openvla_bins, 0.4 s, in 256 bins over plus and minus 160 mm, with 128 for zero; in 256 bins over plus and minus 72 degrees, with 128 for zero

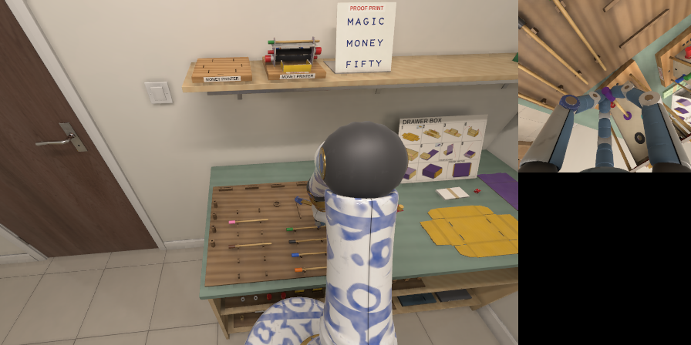R 245 171 786, 33 52 79, 78 -62 8, 5, tips 0 -6 146, 17 10 146, -5 3 145. Base. Head -2 43. Camera 1563, 0 -73 -68

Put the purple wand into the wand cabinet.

137 127 128 128 128 128 0 128 128 128 128 128 128 128 128 128 128 128 128 128 128
